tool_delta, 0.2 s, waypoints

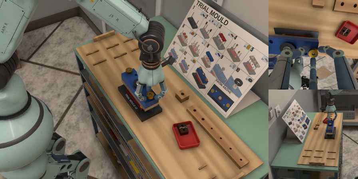R 42 721 606, 0 100 0, 11 0 -99, 34, tips 0 -25 147, 22 12 147, -22 12 147. Base. Camera 848, -1 75 66, 100 2 0

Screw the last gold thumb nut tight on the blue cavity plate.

R500500500500500441501t500500500i500500500m500500500 B500500500
